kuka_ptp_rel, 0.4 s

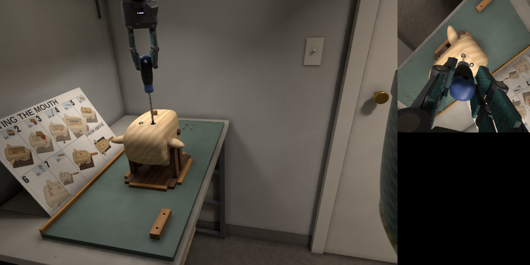R joints 130 45 47 108 -67 -72 -82, 708 -251 1220, 0 0 -100, 75 66 0, 31. Torso joints 813. Base. Camera 293 341 1329, 37 -83 -42, -92 -39 -4

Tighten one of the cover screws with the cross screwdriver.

PTP_REL {A1 3.28, A2 -2.82, A3 -5.25, A4 -0.51, A5 3.33, A6 3.44, A7 43.57}
GRIP(0.0)
